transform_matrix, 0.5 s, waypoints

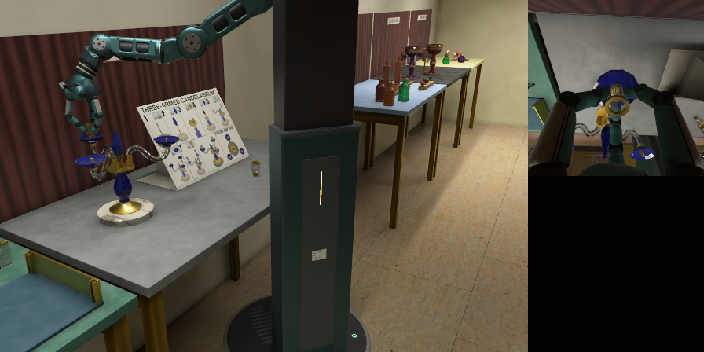R 187 603 251, -2 -1 -100, 21 -98 1, 24, tips 0 -19 151, 19 11 151, -17 10 151. Base. Camera -1264 518 587, 89 -29 -35, -31 -95 -2
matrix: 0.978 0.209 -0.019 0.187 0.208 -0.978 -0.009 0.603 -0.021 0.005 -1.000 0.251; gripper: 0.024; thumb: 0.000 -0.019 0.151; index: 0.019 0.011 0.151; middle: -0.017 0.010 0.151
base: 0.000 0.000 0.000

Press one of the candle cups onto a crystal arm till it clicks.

matrix: 0.978 0.209 -0.020 0.185 0.208 -0.978 -0.010 0.602 -0.022 0.006 -1.000 0.239; gripper: 0.009; thumb: 0.000 0.009 0.135; index: -0.013 -0.010 0.127; middle: 0.015 -0.010 0.127
